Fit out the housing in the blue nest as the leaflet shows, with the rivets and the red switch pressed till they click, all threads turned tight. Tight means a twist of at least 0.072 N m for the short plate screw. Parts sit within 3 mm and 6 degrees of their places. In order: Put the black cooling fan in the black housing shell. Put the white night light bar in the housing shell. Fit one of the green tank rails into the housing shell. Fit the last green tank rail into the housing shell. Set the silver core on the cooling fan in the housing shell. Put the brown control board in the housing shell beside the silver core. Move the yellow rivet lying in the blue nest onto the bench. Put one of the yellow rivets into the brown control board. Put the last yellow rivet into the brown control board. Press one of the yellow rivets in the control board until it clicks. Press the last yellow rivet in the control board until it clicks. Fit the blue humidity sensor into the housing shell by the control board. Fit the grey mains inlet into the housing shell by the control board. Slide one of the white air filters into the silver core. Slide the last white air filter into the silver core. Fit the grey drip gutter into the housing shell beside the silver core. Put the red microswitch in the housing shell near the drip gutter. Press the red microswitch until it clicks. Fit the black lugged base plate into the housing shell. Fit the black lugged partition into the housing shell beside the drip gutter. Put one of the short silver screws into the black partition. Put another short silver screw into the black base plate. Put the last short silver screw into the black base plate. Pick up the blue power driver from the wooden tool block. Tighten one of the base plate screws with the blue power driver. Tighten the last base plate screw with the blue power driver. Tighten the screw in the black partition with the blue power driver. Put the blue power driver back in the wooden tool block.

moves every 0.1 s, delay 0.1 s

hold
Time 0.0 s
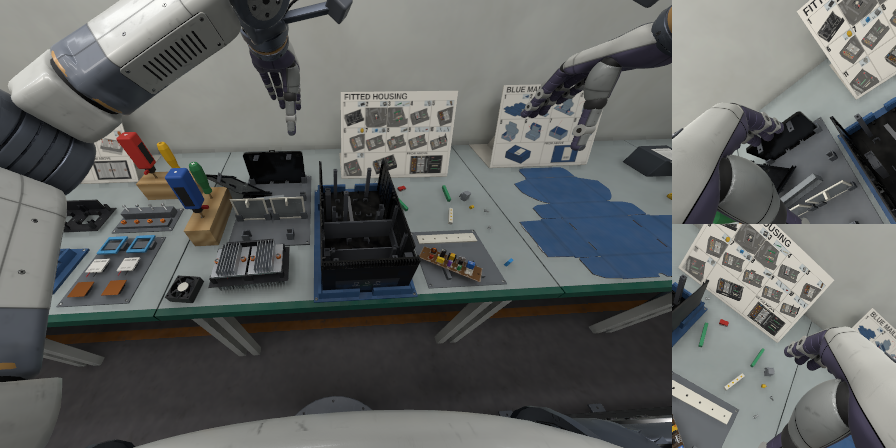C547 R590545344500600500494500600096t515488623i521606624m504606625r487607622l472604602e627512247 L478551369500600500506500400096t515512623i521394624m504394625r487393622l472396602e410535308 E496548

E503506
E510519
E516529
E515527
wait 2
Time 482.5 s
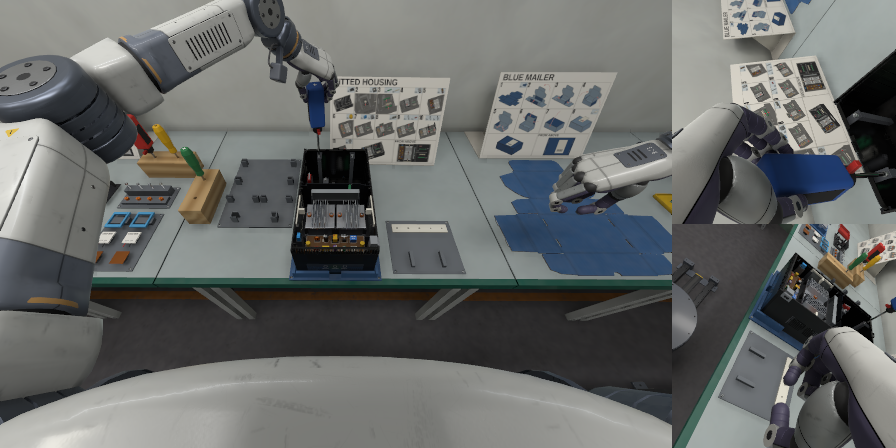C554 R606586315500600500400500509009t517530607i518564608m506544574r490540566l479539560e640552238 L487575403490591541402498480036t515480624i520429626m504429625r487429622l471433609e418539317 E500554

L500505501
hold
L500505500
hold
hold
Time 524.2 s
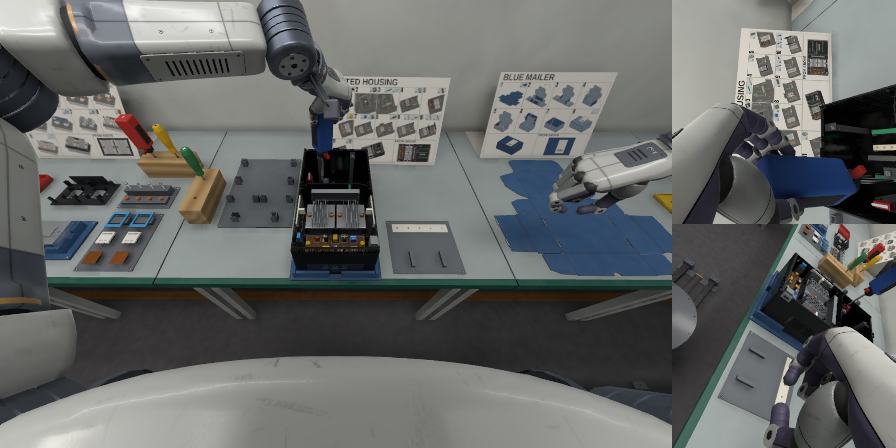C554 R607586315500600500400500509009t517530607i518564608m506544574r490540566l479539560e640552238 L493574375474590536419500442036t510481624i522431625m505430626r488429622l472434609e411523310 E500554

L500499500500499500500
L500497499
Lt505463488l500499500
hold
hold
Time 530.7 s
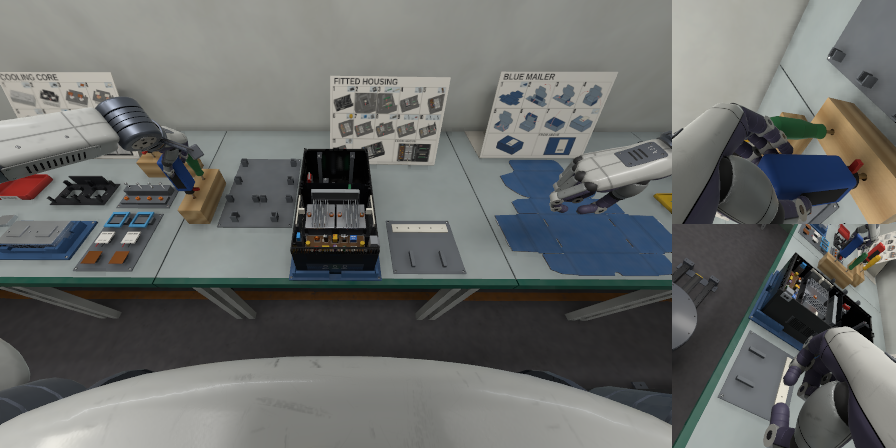C554 R606585315500600500400500509009t517530607i518564608m506544574r490540566l479539560e640552238 L389606374456590503492500400041t517483624i521426626m504427625r488429622l472432609e369541278 E500554

Lt499505500
Lt499499500
Lr499499500l501499500
L500499500
L500493500
L500484500
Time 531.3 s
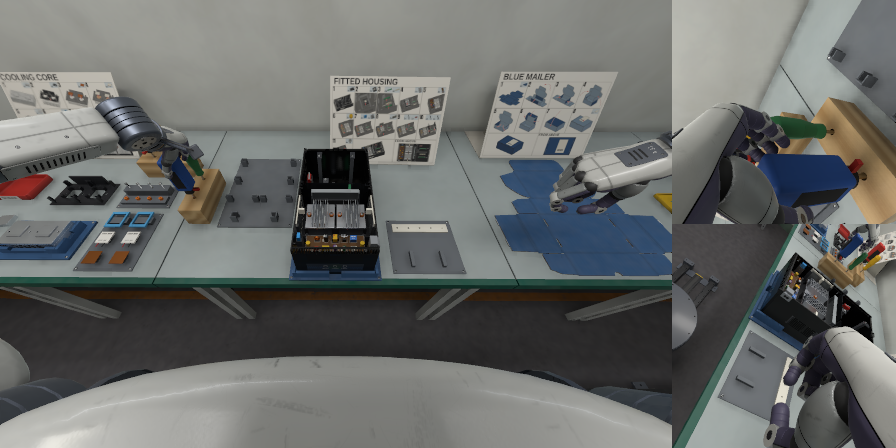C554 R606585315500600500400500509009t517530607i518564608m506544574r490540566l479539560e640552238 L389605374456590503492500400060t515491625i521415626m504416625r487415622l472413609e369541278 E500554

L500472500
L500464499
L501464500
L500471500e501489498
L500483500
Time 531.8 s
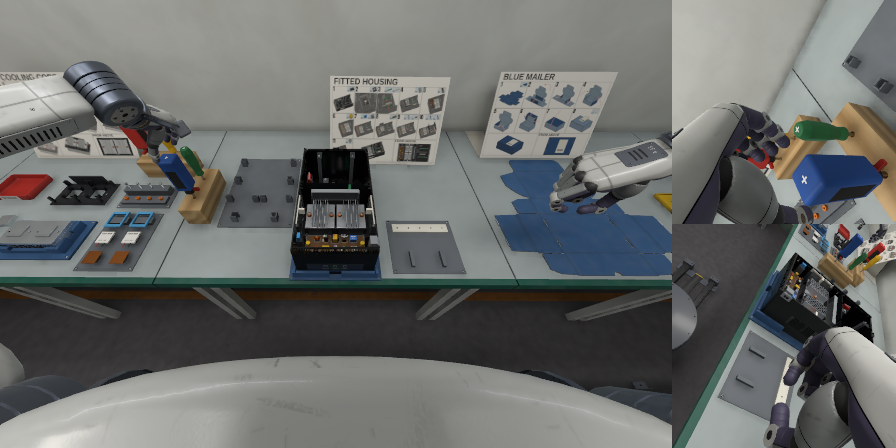C554 R606585315500600500400500509009t517530607i518564608m506544574r490540566l479539560e640552238 L390593374456590503492500400060t515491625i521415626m504416625r487415622l473413609e368538276 E500554

L500493500
hold
hold
hold
hold
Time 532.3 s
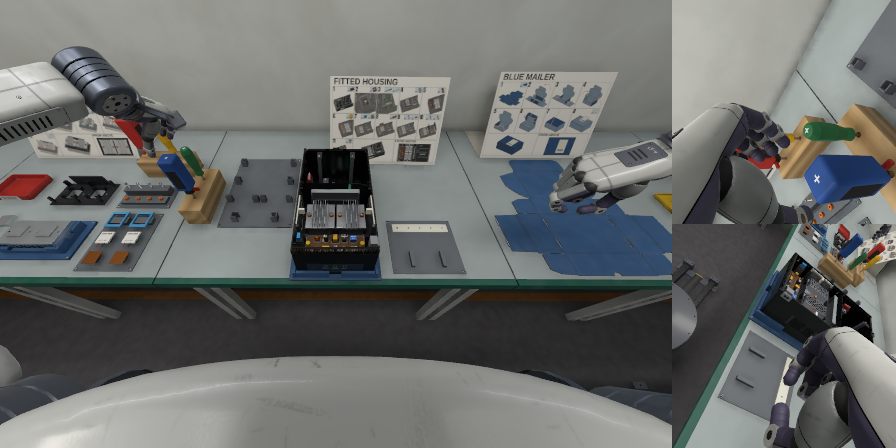C554 R607586315500600500400500509009t517530607i518564608m506544574r490540566l479539560e640552238 L390588374456590503492500400060t515491625i521415626m504416625r487415622l473413609e368536276 E500554

hold
hold
hold
hold
hold
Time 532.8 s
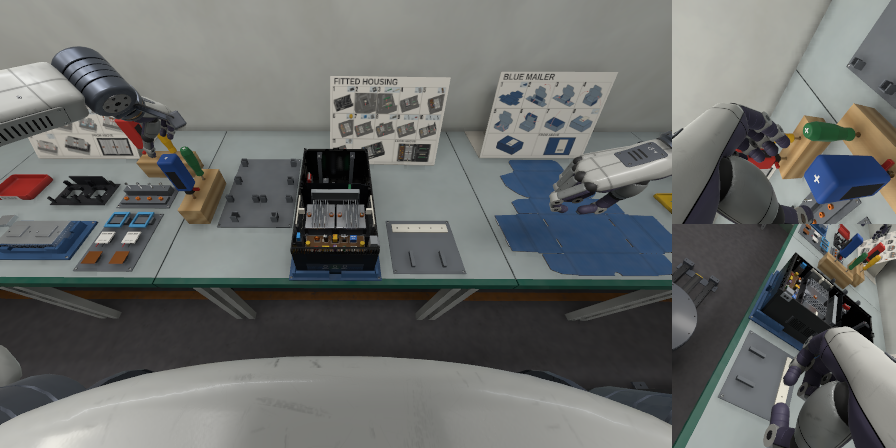C554 R607586315500600500400500509009t517530607i518564608m506544574r490540566l479539560e640552238 L390588374456590503492500400060t515491625i521415626m504416625r487415622l473413609e368536276 E500554

done
